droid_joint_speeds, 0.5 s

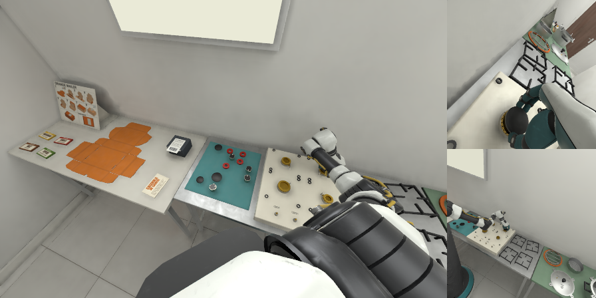R joints -2 55 65 25 -91 118, 220 -720 101, 0 0 -100, -70 -71 0, 44, tips 15 17 124, 24 76 126, 7 75 125, -10 42 56, -22 42 51. Torso joints 460. Base. Head -26 49. Camera 60 -41 760, 59 -28 -75, -44 -90 0

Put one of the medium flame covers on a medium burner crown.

[0.00, -0.03, -0.03, -0.03, 0.05, 0.01, 0.69, 0.000, 0.000, 0.000, 0.000, 0.000, 0.000, 0.000, 0.000, 0.000, 0.000, 0.000, 0.000, 0.000, 0.000, 0.000, 0.000, 0.000, 0.000, 0.000, 0.00, 0.00]
